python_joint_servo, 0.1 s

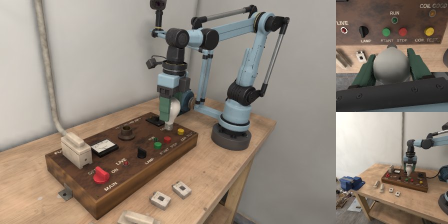R joints 18 -3 103 1 90 -118, 314 -98 1071, 0 1 -100, -99 -17 0, 60. Camera 784 238 1340, -73 -54 -42, -62 78 9
arm.servo_j([0.309, -0.054, 1.792, 0.011, 1.578, -2.051])
arm.gripper.move(0.060)

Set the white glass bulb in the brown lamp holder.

arm.servo_j([0.425, 0.073, 1.789, 0.000, 1.570, -2.333])
arm.gripper.move(0.058)
